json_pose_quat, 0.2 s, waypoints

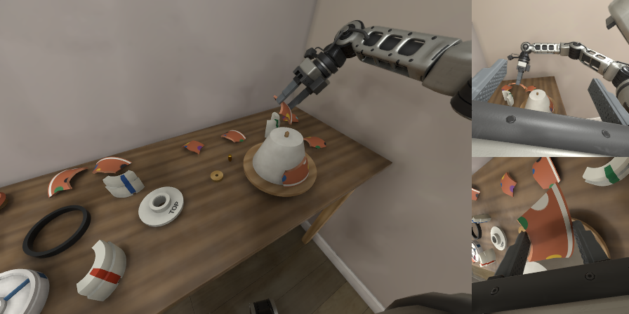R 587 -263 194, 14 58 -80, 32 -79 -52, 58. L 320 135 519, 18 -98 -7, -96 -16 -23, 110. Base. Head -10 44. Camera 121 -14 434, 71 -13 -69, -17 -98 0
{"right": {"position": [0.587, -0.263, 0.194], "rotation": [0.293, -0.940, -0.133, -0.117], "gripper": 0.058}, "left": {"position": [0.320, 0.135, 0.519], "rotation": [0.371, 0.502, -0.531, 0.572], "gripper": 0.110}, "base": [0.000, 0.000, 0.000], "head": [-0.175, 0.768]}

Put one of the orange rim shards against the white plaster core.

{"right": {"position": [0.564, -0.294, 0.184], "rotation": [0.345, -0.928, -0.110, -0.092], "gripper": 0.054}, "left": {"position": [0.319, 0.135, 0.519]}, "head": [-0.175, 0.767]}
